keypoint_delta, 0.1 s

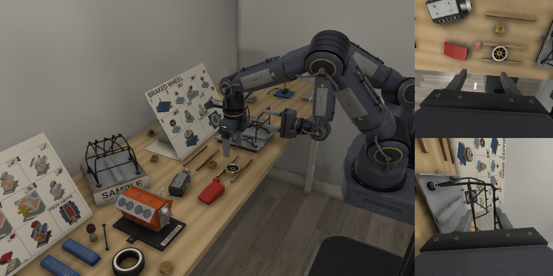R 220 629 1234, -85 1 53, -1 -100 1, 53. L 69 604 977, 0 100 0, 52 0 85, 78. Base. Camera 751, -1 50 87, 100 3 0

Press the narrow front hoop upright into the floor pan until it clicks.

R501505499499490500499509500 B500500500
